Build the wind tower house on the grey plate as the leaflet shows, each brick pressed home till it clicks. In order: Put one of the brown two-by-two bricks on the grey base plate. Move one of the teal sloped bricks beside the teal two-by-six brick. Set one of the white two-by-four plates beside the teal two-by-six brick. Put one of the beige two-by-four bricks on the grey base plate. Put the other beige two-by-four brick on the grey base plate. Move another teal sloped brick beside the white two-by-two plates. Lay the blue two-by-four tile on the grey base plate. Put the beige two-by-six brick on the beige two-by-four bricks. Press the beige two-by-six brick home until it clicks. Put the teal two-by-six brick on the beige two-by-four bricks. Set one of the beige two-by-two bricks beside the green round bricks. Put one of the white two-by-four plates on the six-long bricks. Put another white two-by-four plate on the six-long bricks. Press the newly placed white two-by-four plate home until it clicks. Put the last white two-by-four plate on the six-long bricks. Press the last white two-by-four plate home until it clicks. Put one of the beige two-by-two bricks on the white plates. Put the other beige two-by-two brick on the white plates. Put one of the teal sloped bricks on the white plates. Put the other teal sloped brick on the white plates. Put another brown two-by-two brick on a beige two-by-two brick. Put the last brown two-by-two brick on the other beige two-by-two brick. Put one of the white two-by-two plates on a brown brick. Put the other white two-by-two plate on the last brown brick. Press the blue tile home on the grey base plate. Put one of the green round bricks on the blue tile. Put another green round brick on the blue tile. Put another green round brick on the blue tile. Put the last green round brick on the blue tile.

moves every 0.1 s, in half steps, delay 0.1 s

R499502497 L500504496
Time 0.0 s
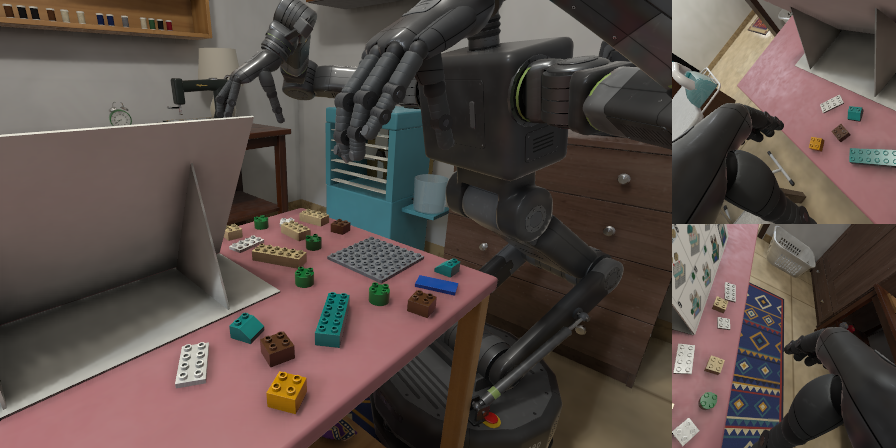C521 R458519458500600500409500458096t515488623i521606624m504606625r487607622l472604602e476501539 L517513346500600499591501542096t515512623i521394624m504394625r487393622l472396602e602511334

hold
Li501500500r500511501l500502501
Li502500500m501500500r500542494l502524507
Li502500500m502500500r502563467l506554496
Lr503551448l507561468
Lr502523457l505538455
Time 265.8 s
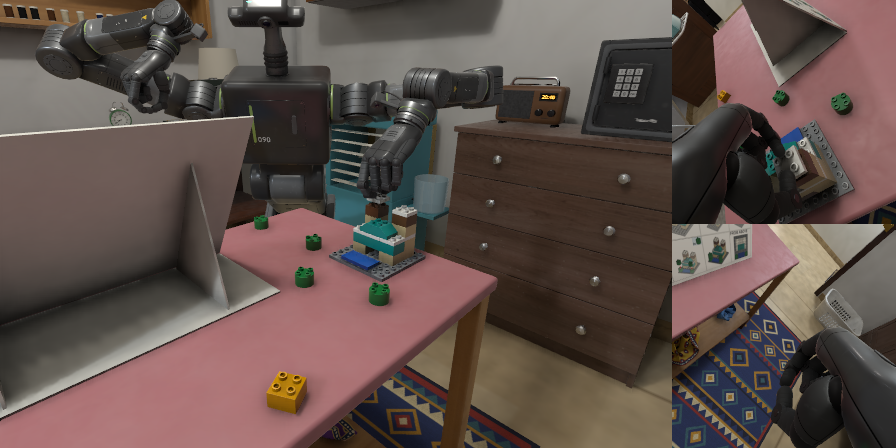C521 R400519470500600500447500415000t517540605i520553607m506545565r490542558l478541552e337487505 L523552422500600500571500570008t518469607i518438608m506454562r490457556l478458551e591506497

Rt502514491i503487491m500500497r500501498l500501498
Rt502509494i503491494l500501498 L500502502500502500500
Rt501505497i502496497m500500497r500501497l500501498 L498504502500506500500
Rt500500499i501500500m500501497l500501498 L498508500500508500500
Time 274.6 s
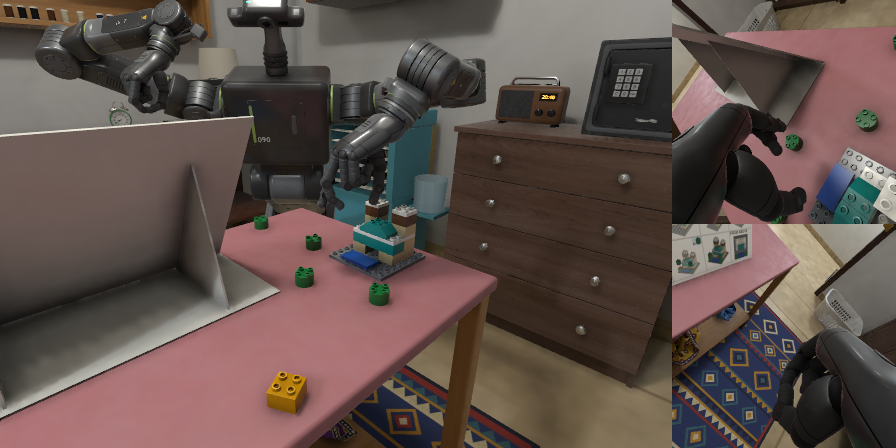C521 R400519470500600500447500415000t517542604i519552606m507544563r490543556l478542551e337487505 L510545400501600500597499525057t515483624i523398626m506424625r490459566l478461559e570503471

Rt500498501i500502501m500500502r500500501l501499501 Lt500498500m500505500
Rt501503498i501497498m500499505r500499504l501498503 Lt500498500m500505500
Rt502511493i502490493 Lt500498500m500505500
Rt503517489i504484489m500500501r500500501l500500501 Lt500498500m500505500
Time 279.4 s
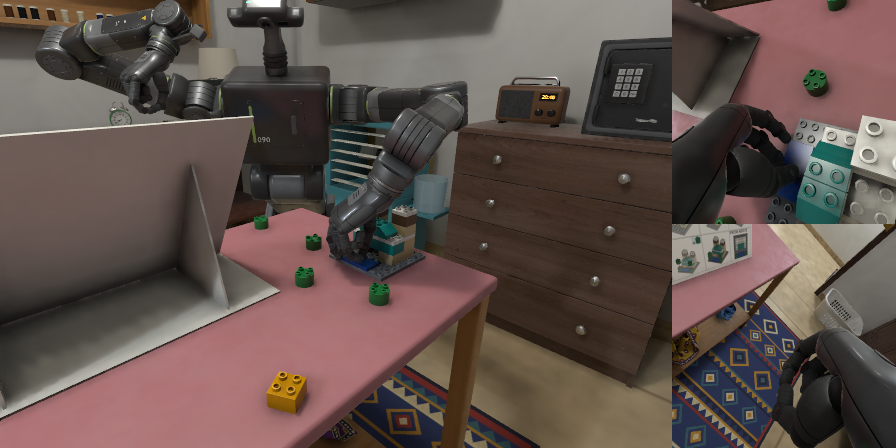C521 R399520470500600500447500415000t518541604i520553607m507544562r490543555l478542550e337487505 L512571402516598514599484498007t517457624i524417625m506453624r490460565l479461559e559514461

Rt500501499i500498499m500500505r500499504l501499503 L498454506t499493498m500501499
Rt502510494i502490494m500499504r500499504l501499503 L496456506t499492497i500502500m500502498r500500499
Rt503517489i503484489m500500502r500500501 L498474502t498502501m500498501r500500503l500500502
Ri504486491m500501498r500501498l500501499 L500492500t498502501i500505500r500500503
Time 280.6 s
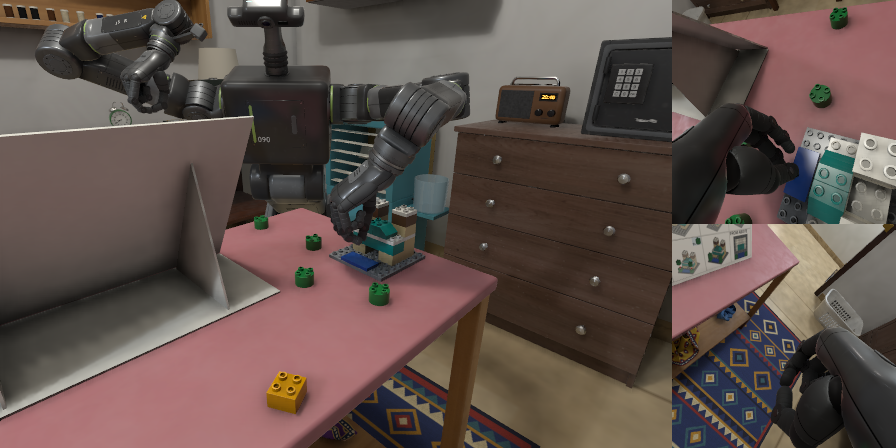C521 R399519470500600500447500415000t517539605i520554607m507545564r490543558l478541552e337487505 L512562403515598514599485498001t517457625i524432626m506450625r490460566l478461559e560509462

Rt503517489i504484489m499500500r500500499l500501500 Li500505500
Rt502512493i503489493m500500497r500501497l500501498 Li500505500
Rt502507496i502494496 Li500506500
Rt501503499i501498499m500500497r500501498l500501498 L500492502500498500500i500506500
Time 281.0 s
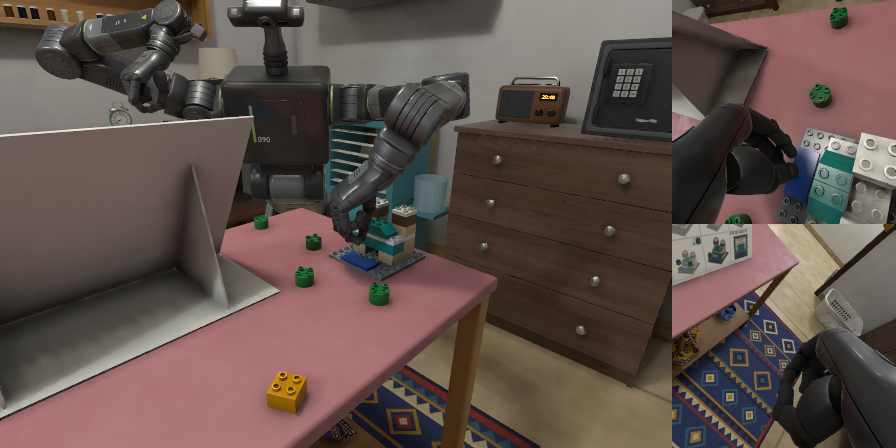C521 R399519470500600500447500415000t517542604i519552606m506544564r490542557l478541552e337487505 L512562403515598514599485498000t517457625i524438626m506450625r490460566l478461559e560510462

Rt500497501i500502501m500501497r500501498l500501498 L496468506498494500500i500506500
Ri497503502m500501499r500501499l500500499 L486454514494480500500t498507500i500501500m500492500
Ri499502501m500500502r500499502l501499502 L473456531488456500500t498513499i500494499m500486500e549460541
Rt500502499i500498499m500499505r500498504l501498504 L459474545484436500500t498518500i500487500m500483500e563456558
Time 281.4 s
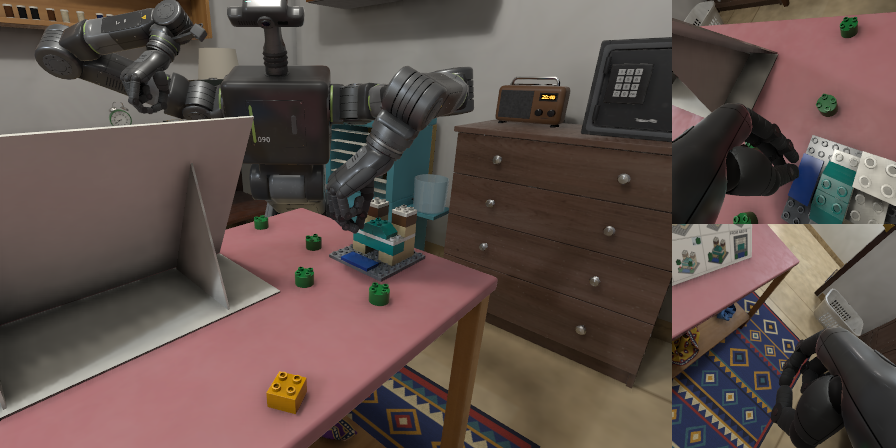C521 R399519470500600500447500415000t518540605i520554607m507545562r490543555l478542550e337487505 L511557404515598514599485504000t517458625i524444626m506449625r490460566l478461559e562507464

Rt501510494i501490493 L451492553482426502500t500519500i500483500m500482500e557458559
Rt502517489i503484488m500500502r500500501l500500501 L449504551482426504500t500516500i500485500m500485500
Rt502515491i502487491m500501498r499501498l500501498 L451508549486430506500
Rt502510494i501491494m500500497 L455510545488434508500
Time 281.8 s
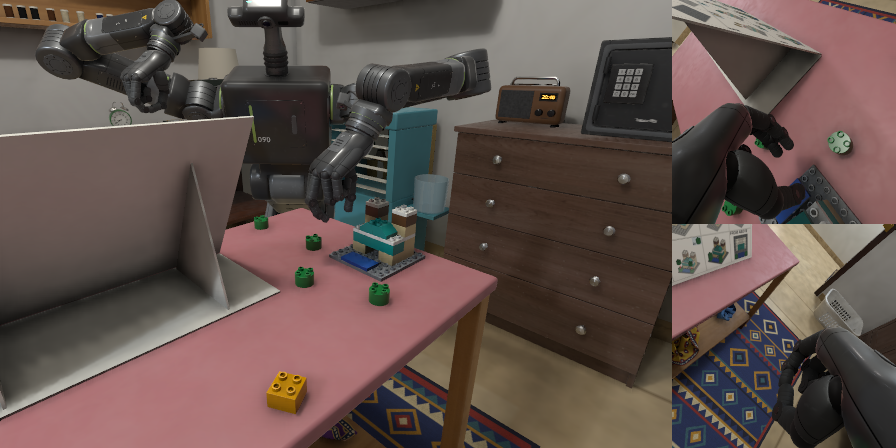C521 R400519470500600500447500415000t517542604i520552606m507544566r490542559l478541553e337487505 L501554414508599506582490556041t515481625i524425625m506425625r490460566l478461559e573499475

Rt502505497i502495497m500500497r500501497l500501498 L459524543488440508500
Rt501500500i501500500m500500497l500501498 L463538539490446508500i500499500e490478498
Rt501497501i500502501m500501498r500501498 L473550527494462506500e488492488
Ri498503501m500500501r500500501l501500501 L486552512498480504500e490508484
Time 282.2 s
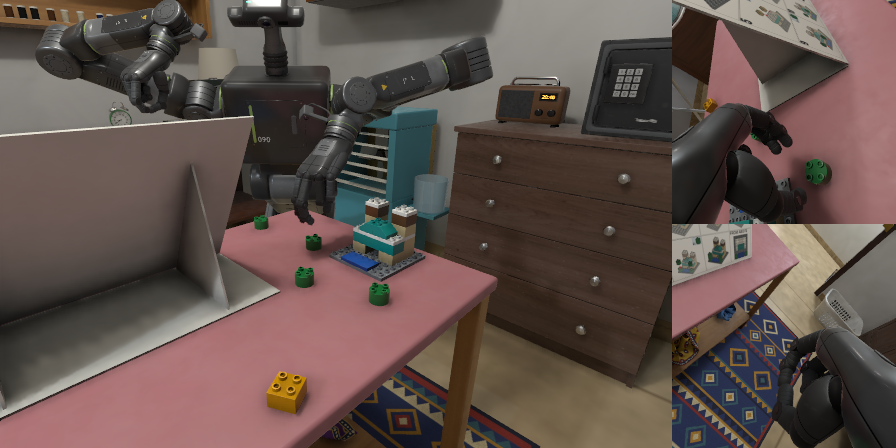C521 R399519470500600500447500415000t518541604i521552606m507544562r490543556l478542550e337487505 L492559422501600501554499584046t515484624i524422625m506422625r490460566l478461559e574493478

Rm500500504r500499503l501499503 L496538506
Rt501507496i501494496m500499505r500499504l501498504
Rt502515491i503486491m500500503r500499502l500499502
Rt503517489i503484489m500500499r500500499l500500499
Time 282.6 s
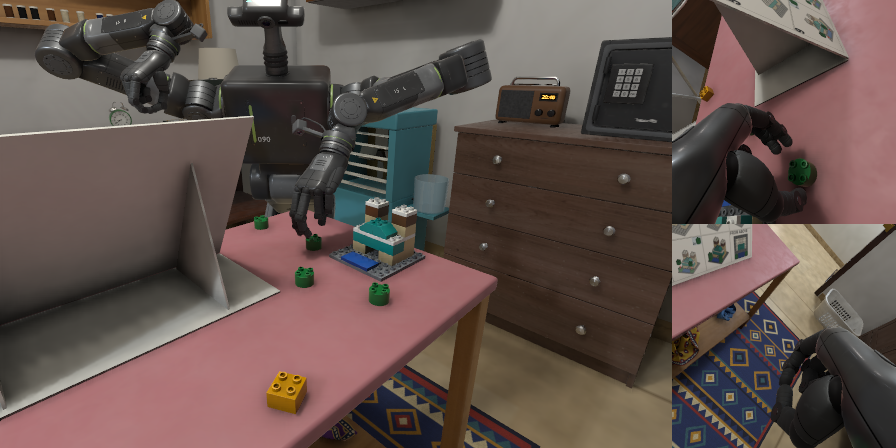C521 R400519470500600500447500415000t518542604i521552606m507544566r490542559l479541553e337487505 L491565423500600501550499587047t515484624i524422625m506422625r490460566l478461559e572495476

Rt502512493i502489493m500500497r500501497
Rt502507496i502493496m500500497l500501498
Rt501502499i501498499m500500497r500501498l500501498
Rt500498501i500502501m500501497r499501498l500501498 L502500498
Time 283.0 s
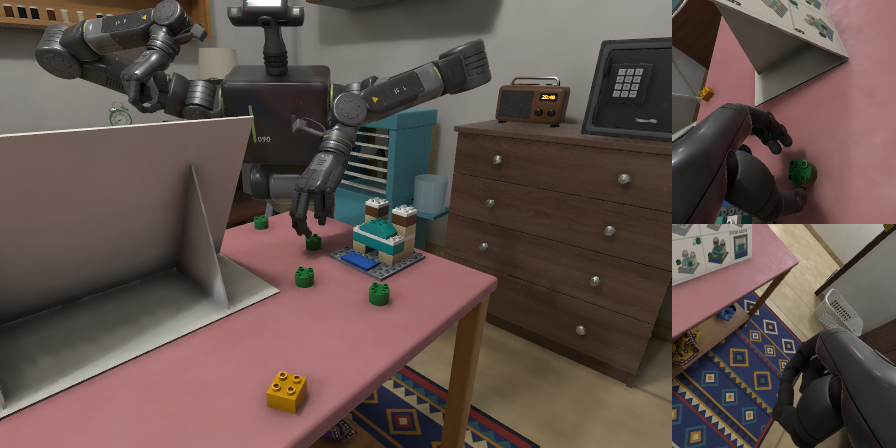C521 R399519470500600500447500415000t518542604i521552606m507544563r490543557l478541551e337487505 L491565423500600501550499587047t515484624i524422625m506422625r490460566l478461559e572495476

Rt500498501m500501500r499500499l501500500
Rt500498501m500500503r500499502l501499502
Rt500502499i500498499m500499505r500498504l501499503 L500502502
Rt501510494i502490494
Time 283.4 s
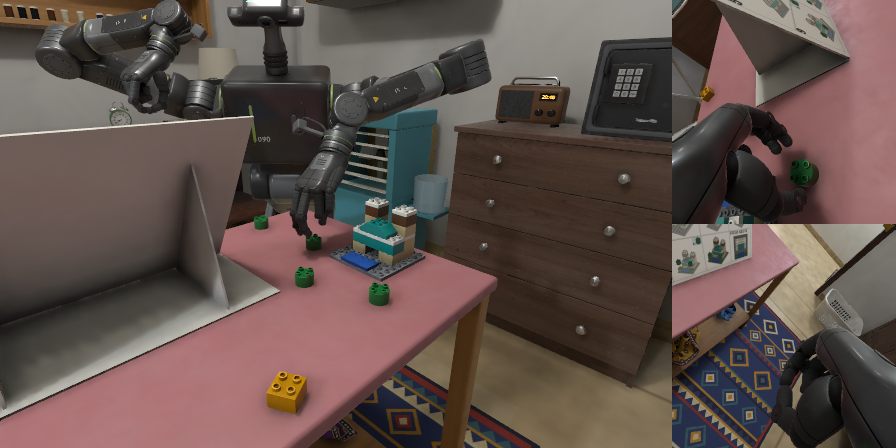C521 R399519470500600500447500415000t518540605i520554607m507545563r490543556l478541551e337487505 L491565422500600501550499587047t515484624i524422625m506422625r490460566l478461559e572495476

Rt503517489i504485489m500500501r500500501
Rt503515491i504487491m500501497r500501498l500501498 L500510502498500500500
Rt502509494i503492494m500500497 L500528502
Rt501504497i502496497m500500497r500501497 L500538502
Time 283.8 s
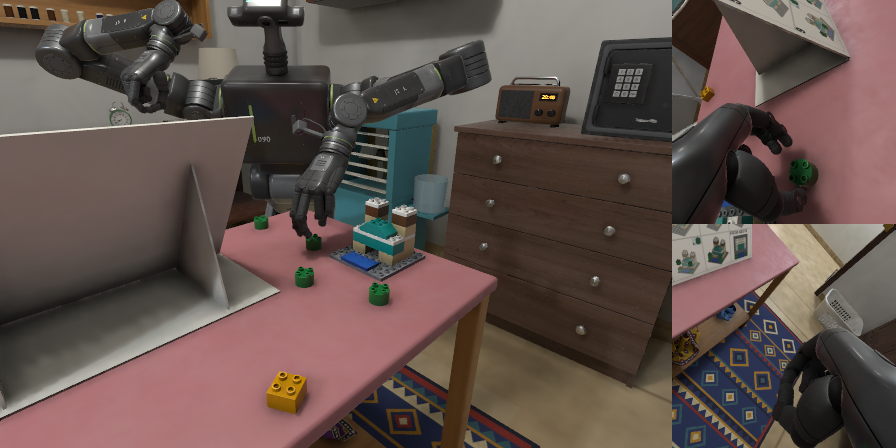C521 R399519470500600500447500415000t517542604i519552606m507545564r490542558l478541552e337487505 L491566422500600500550500587047t515484624i524422625m506422625r490460566l478461559e572495475

Rt500499500i501500500m500501497l500501498 L500536502
Rt500497501i500503501m500501498r500501498 L500524502
Rm500500502r500500501l500499501
Rm500499504r500499503l501498503
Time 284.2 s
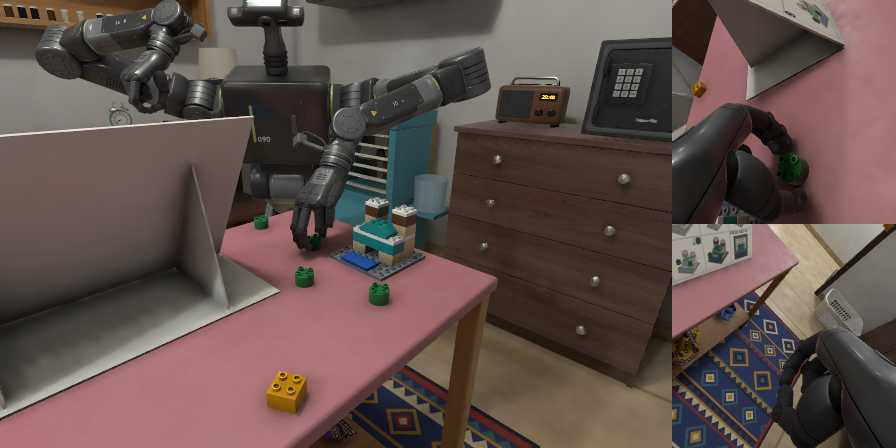C521 R399519470500600500447500415000t517540604i520554607m507545561r490543555l478542550e337487505 L491572422500600500550500587047t515484624i524422625m506422625r490460566l478461559e572499474

Rt501507497i501493497m500499505r500499504l501498504 L500502502
Rt502514492i503486492r500499502 Lt500495500i500505500m500505500
Rt503517489i504484489m499500500r500500499l500501500
Rt502512493i502489493m500500497r500501497l500501498 Lt500495500m500505500
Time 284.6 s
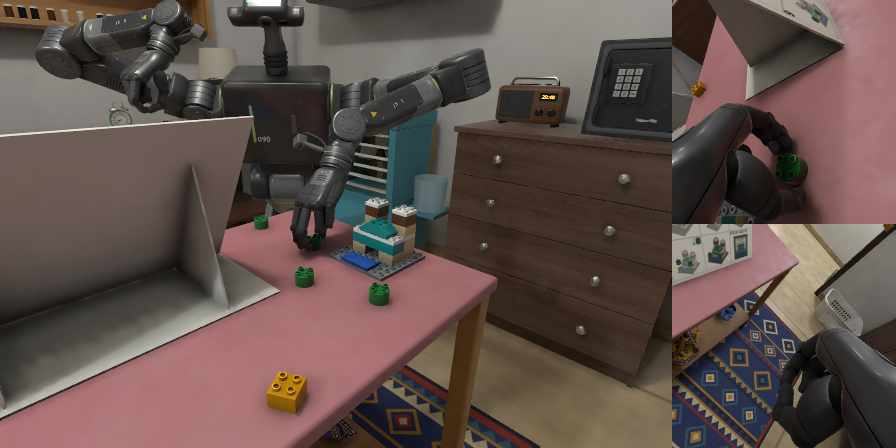C521 R399519470500600500447500415000t517542604i520552606m507544566r490542559l479540554e337487505 L491572422500600500550500587045t515483625i524423625m506423625r490460566l478461559e572499474

Rt502507496i502494496 Lt500495500i500504500m500505500
Rt501502499i501498499m500500497r500501498l500501498 Lt500496500i500504500m500505500
Rt500497501i499502501m500501497r500501498l500501498 Lt500496500i500504500m500505500
Ri497503501m500501500r500500499l500500499 Lt500495500i500504500m500505500
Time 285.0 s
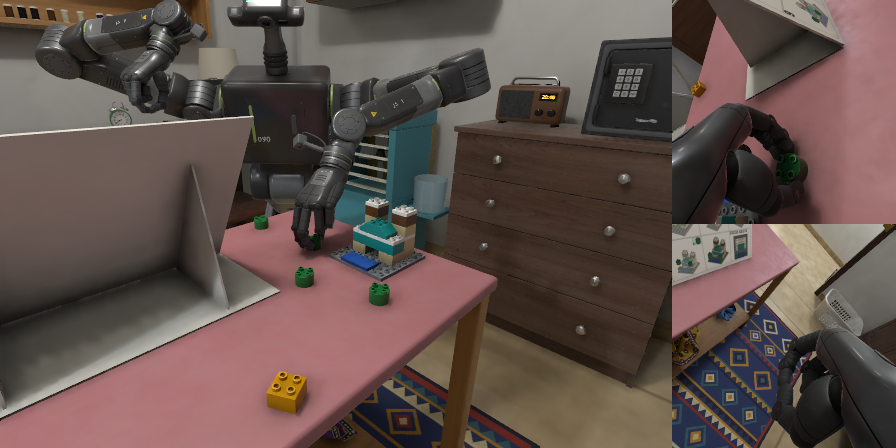C521 R399519470500600500447500415000t518542604i522552606m507544563r490543556l478541551e337487505 L491572422500600500550500587032t515477625i524429625m506431625r490460566l478461559e572499474

Rm500500503r500499502l501499502 Lt500495500i500504500m500505500
Rt500503498i500497498m500499505r500499504l501499503 Lt500500499i500504501m500500499
Rt501511494i502490494l501499503 Lt500497499i499500500m500502499
Rt503518489i504484489m500500501r499500501l500500501 Lt501483496i499505498m500508497r500500498l501500499
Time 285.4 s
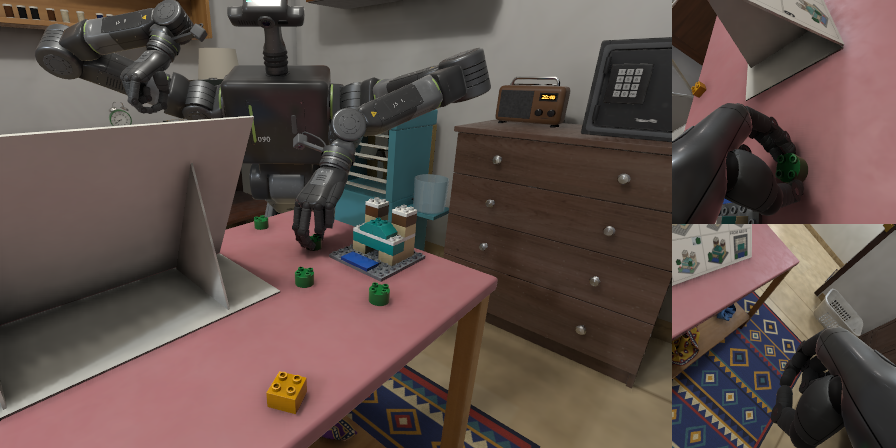C521 R399519470500600500447500415000t518541604i519553606m506544566r490542558l479541553e337487505 L491572422500600500550500587028t515476625i524433626m506433625r490460566l478461559e572499474

Rt503515491i504486491m500501497r499501498l500501498 Lt503471491i499511496m500514495r500500497l501500497
Rt502509495i503491495m500500497l500501498 Lt502473491i499512496
Rt501505497i502495497m500500497r500501498l500501498 Lr500500497l501500497
Rt501500500i501500500m500501497r500501498l500501498 Li498512496r500500497
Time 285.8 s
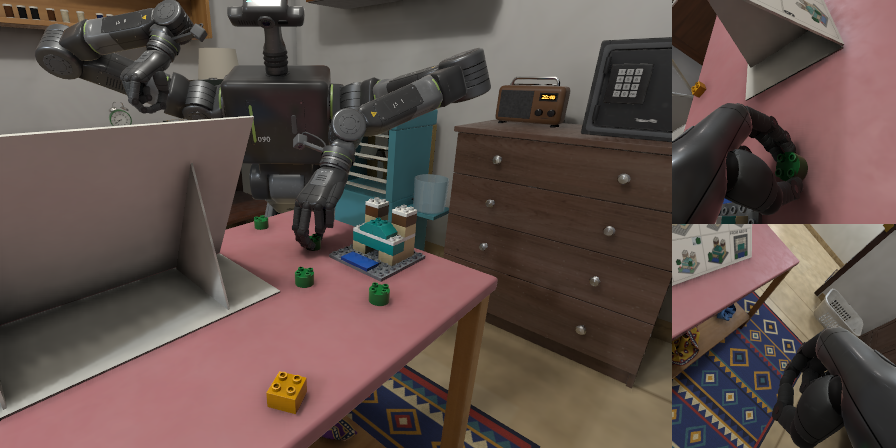C521 R399519470500600500447500415000t517542604i519552606m507544564r490543557l478542552e337487505 L491572422500600500550500587024t516472624i524433625m507434625r490460563l479461557e572499474

Rt500497501i500502501m500501498r500501498 Lm499514495l500500498
Ri499502501m500500502r500499501l501499501 Lr500500497l500500498
Rm500499504r500498503l501498503
Rt501507496i501494496m500499505r500498504l501498504 Lr500499497l500499498
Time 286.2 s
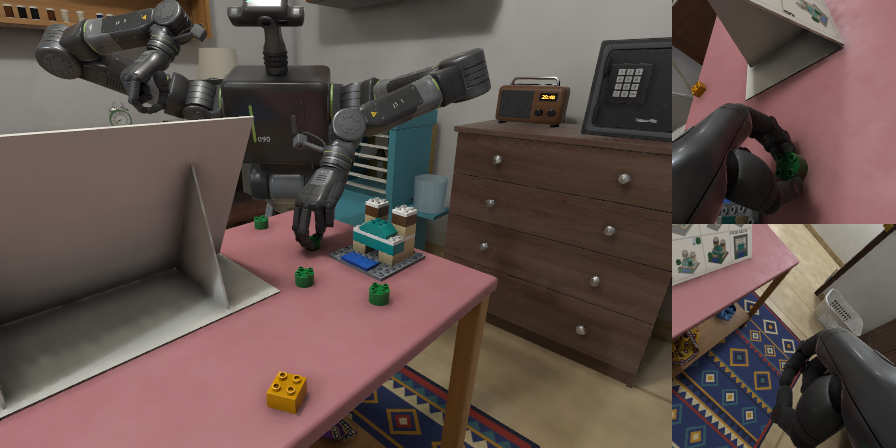C521 R399519470500600500447500415000t517540605i520554607m507545563r490543556l478542551e337487505 L491572422500600500550500587024t516472624i524433625m506434626r490460560l479460554e572499474

Rt502515491i502487491r500500502l500499502 L502498502
Rt503517489i503485489m500500499r500501499l500501500 L508482496500496500500
Rt502512493i502489493m500500497r500501497l500501498 L518466488498490500500r499499498l500499499e506476514
Rt502507496i502493496 L541460469498476500500e510476518
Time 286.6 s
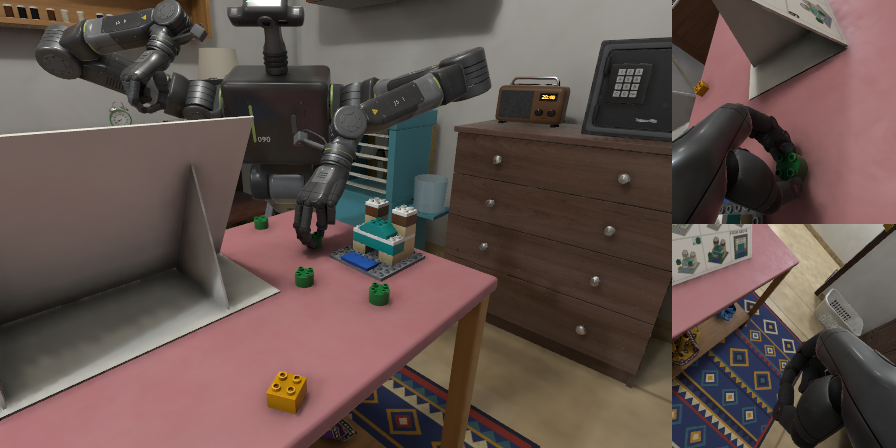C521 R399519470500600500447500415000t517542604i519552606m507544565r490542558l478541553e337487505 L492570422500600500548500588024t516472624i524433625m506434626r490459558l479459552e572498474

Rt501502499i501498499m500500497r500501498l500501498 L561470454500466500500e512484520
Rt500497501i499502501m500501497r500501498l500501498 L555496459500470500500
Rm500501500r500500499l500500499 L537518473500480500500r500498499l500499499
Rm500500503r500499502l501499502 L516522490t502473490i498513496m499515494
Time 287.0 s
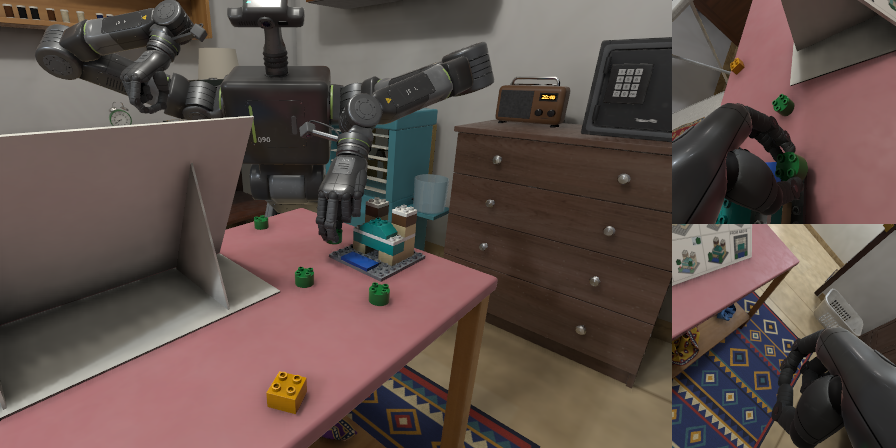C521 R399519470500600500447500415000t518541604i521553606m507544562r490543556l478542551e337487505 L501565414500600499532501595024t516472624i524433625m506434626r490458556l478459551e575496477

Rt500503499i500497499m500499505r500499504l501499503
Rt502511494i502490494r500499503l501499503 L500502502
Rt503517489i503484489m500500501r500500501l500500501
Rt503515490i504487490m500501498r500501497l500501498
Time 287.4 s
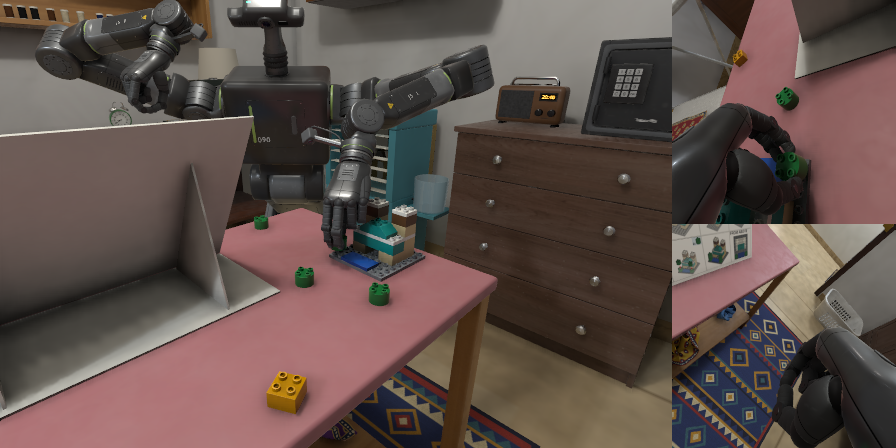C521 R399519470500600500447500415000t517541604i519552607m507544566r490542559l479541553e337487505 L504568413500600500528500596023t516472624i524433625m506434625r490457556l478458551e575497477

Rt502510494i503492494m500500497l500501498
Rt501505497i502496497m500500497l500501498
Rt500499500i501501500m500500497r500501498l500501498
Rt500497501i500503501m500501498 L498502502
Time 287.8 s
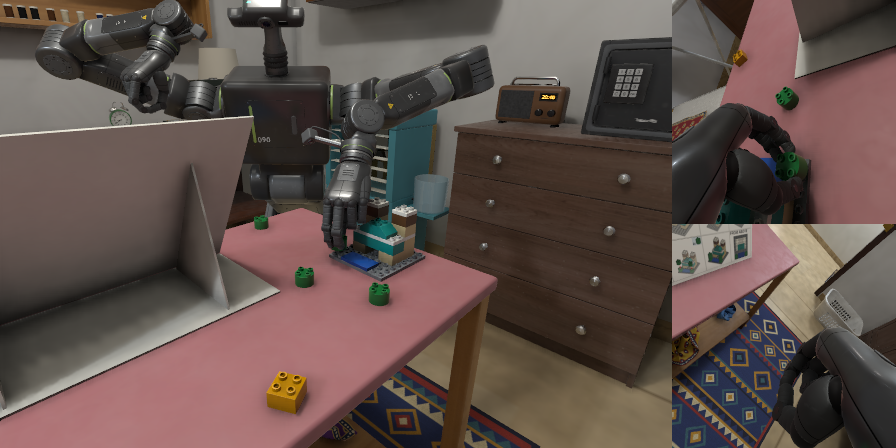C521 R400519470500600500447500415000t518542604i520552606m507544563r490543556l478542551e337487505 L504568413500600500528500596023t516472624i524433625m506434625r490457556l478458551e575497477

Ri499502501m500500501r500500501l501499501
Rm500500504r500499503l501498503
Rt501507496i501493496m500499505r500498504l501498504 L500500502
Rt503515491i503487491l500499502
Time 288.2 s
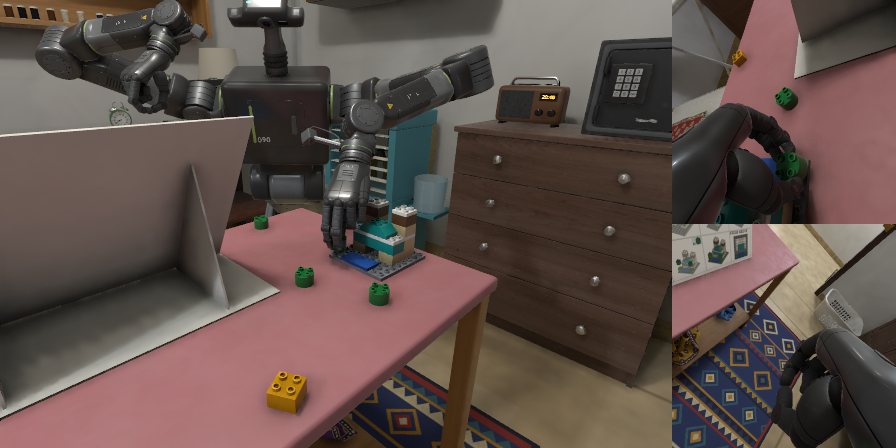C521 R399519470500600500447500415000t517539605i520554607m507544564r490543557l478541552e337487505 L503568413500600500528500596023t516472624i524433625m506434625r490457556l478458551e575497477

Rt503517489i503485489m500500499r499500500l500501500 L502502502500502500500
Rt502512493i502489493m500500497r500501497l500501498 L506506500500506498500
Rt502507496i502493496 L508510498500506498500
Rt501502499i501498499m500500497l500501498 L506512500
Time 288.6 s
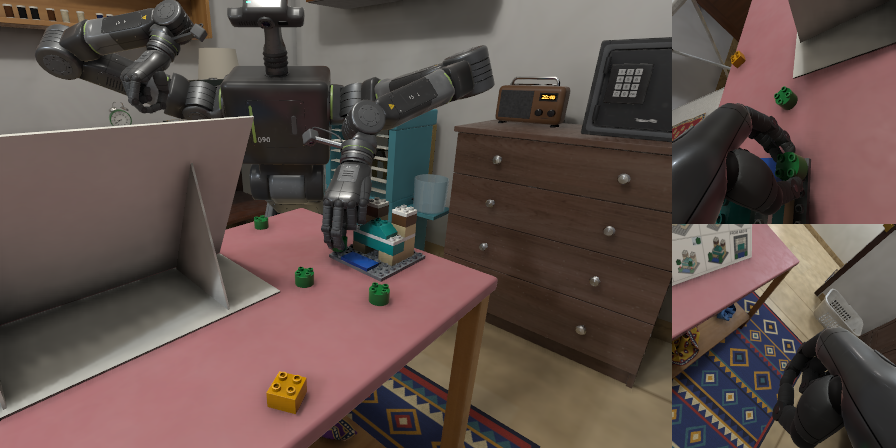C521 R399519470500600500447500415000t517542604i519552606m507544564r490542557l478541552e337487505 L504568413501600500531500595023t516472624i524433625m506434625r490457556l478458551e575497477

Rt500497501i500502501r500501498l500501498 L504512500
Rm500501500r499501499l500500499 L502510500t501474491
Rm500500503r499500502l501499502 L502508500
Rt500503499i500497499m500500504r500499504l501499503 L502508500t501470488i498515495m500516493
